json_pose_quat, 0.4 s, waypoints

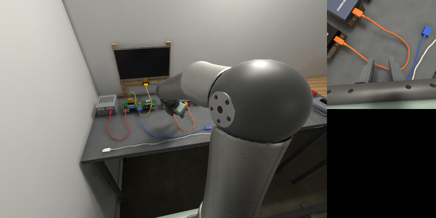R 505 -34 75, 29 -39 -87, -81 -59 0, 30. Base. Head -10 40. Camera 16 136 540, 75 -13 -64, -17 -99 0
{"arm": {"position": [0.505, -0.034, 0.075], "rotation": [0.115, 0.863, -0.437, 0.224], "gripper": 0.030}, "base": [0.000, 0.000, 0.000], "head": [-0.173, 0.699]}

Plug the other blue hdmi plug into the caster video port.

{"arm": {"position": [0.458, -0.132, 0.068], "rotation": [0.165, 0.738, -0.624, 0.194]}, "head": [-0.180, 0.699]}
